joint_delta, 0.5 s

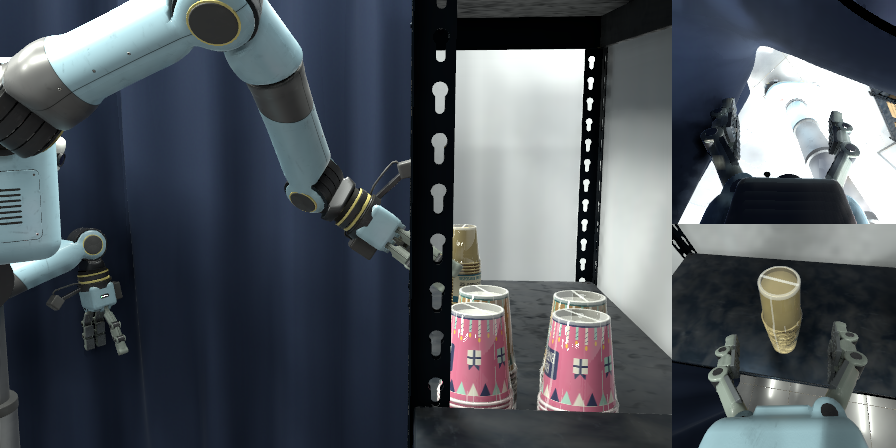R joints -37 121 116 21 -51 -55, 509 -549 1226, 67 -47 -57, -57 -82 0, 104. L joints -12 -1 120 6 -101 4, 315 214 959, 11 -11 -99, 5 -99 12, 104. Torso joints 658. Camera -315 -1302 1461, 63 76 -15, 77 -64 0

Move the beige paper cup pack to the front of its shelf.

R573461617541373465500 L268493628580686553500
